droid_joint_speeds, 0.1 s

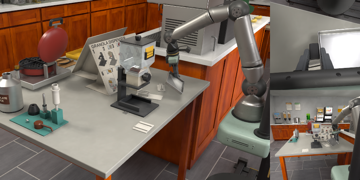R joints -5 16 2 108 -12 67 -7, 461 6 117, -16 -20 -97, -34 93 -14, 25. Torso joints 375. Base. Camera -173 1479 709, 48 -78 -41, -84 -54 4

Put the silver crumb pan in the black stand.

[0.01, -0.22, 0.01, 0.34, 0.67, -0.12, 0.60, 0.86, 0.000, 0.000, 0.000, 0.00]
